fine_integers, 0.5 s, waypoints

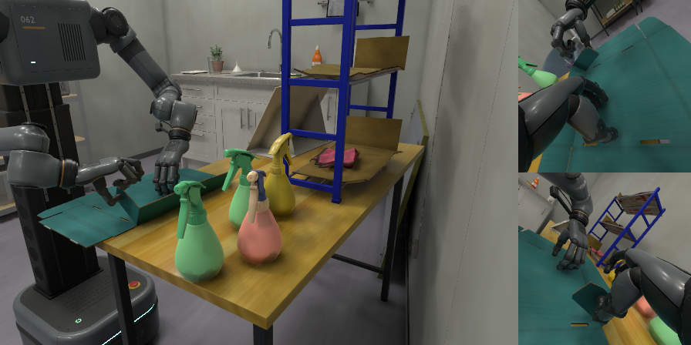R 530 -103 75, 26 53 -80, 37 72 59, 29, tips 17 15 108, 27 78 109, 6 44 75, -13 40 66. L 476 64 18, 1 0 -100, -34 94 0, 54, tips 17 -11 123, 27 -83 124, 6 -79 124, -16 -82 121. Base. Camera 1250 -613 413, -53 78 -34, 83 56 -1
53009,-10264,7487,6655,27806,9174,2931,1723,1496,10779,2679,7760,10927,560,4392,7540,-1308,3989,6639,47626,6415,1835,-5391,30875,28,5393,1659,-1094,12321,2690,-8337,12412,560,-7937,12394,-1570,-8167,12084,0,0,0

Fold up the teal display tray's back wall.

56115,-3824,5667,6667,27830,9194,2970,1754,1493,10752,2690,7808,10929,560,4409,7514,-1317,3988,6648,47477,6811,-70,-5413,30937,107,3856,1664,-1765,12326,2685,-7994,12433,560,-7984,12424,-1578,-8173,12082,-4,0,2
